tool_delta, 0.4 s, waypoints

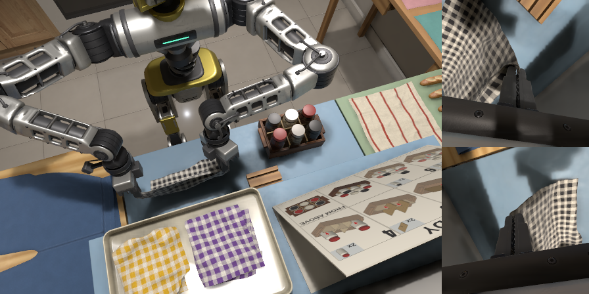R -277 814 206, 9 95 -31, -27 32 91, 2. L -25 812 281, 9 94 -31, 65 -30 -70, 2. Base. Camera 1849, -4 92 39, 100 4 0

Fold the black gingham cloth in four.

R500518459498500500498 L507483460502502500501
